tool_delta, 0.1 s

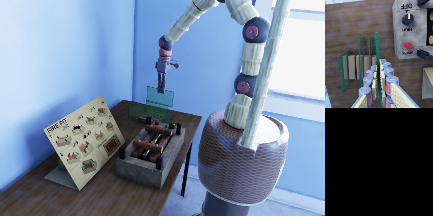R 38 519 1356, -1 100 1, -37 1 -93, 4. Base. Camera 793, 3 43 90, 100 -8 0

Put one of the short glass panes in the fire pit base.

R530547490499500498496
